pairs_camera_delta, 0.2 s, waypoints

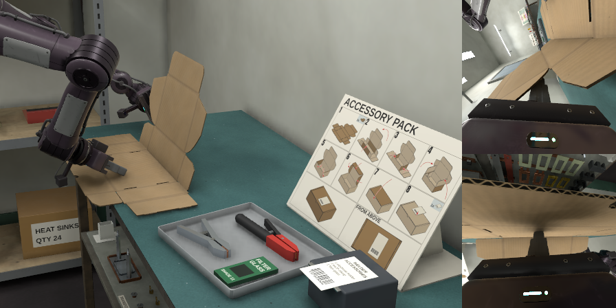R -294 44 1709, 63 36 68, -64 -25 73, 0. L -200 -113 1884, 43 35 -83, 35 78 52, 0. Base. Camera 660, 1 -94 -35

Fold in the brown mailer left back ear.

R: position x=-2 y=+8 z=+1 rotation rx=-0.9 ry=-0.5 rz=+0.6 | L: position x=-39 y=+0 z=-18 rotation rx=+4.2 ry=+4.8 rz=-7.0 grip=+1 | base forward=+0 left=+0 turn_left=+0.0
